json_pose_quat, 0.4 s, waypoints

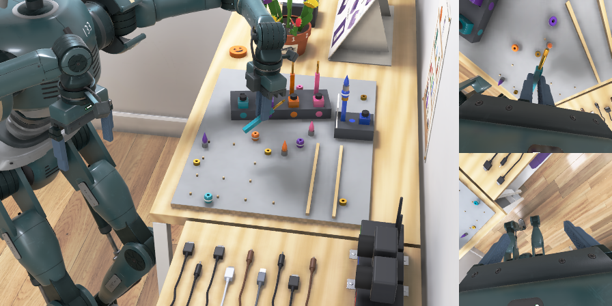R 368 -194 1089, 0 0 -100, 0 -100 0, 110. L 445 300 940, -4 -6 -100, 92 -39 -1, 11. Base. Camera 1330 -985 1967, -49 64 -59, 80 60 -1
{"right": {"position": [0.368, -0.194, 1.089], "rotation": [0.000, 1.000, 0.000, 0.000], "gripper": 0.110}, "left": {"position": [0.445, 0.300, 0.940], "rotation": [0.016, 0.834, 0.550, -0.033], "gripper": 0.011}, "base": [0.000, 0.000, 0.000]}

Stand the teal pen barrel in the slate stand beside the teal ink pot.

{"right": {"position": [0.368, -0.195, 1.089]}, "left": {"position": [0.403, 0.346, 0.976], "rotation": [-0.027, 0.925, 0.373, 0.065], "gripper": 0.000}}
